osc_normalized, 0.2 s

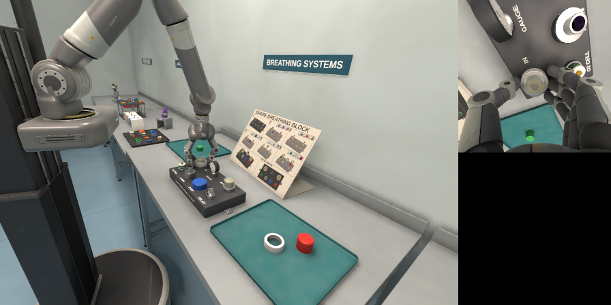R 484 82 80, -3 1 -100, -99 12 3, 52, tips 0 -39 177, 30 32 178, 0 36 178, -30 32 178. Base. Camera 355 -786 487, 26 88 -39, 96 -27 4

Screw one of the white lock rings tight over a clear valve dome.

[0.001, -0.002, -0.005, 0.000, -0.003, -0.111, 0.49, 0.000, -0.029, -0.003, 0.000, 0.033, 0.000, 0.000, 0.035, 0.003, 0.000, 0.033, 0.000, 0.000, 0.000, 0.000]
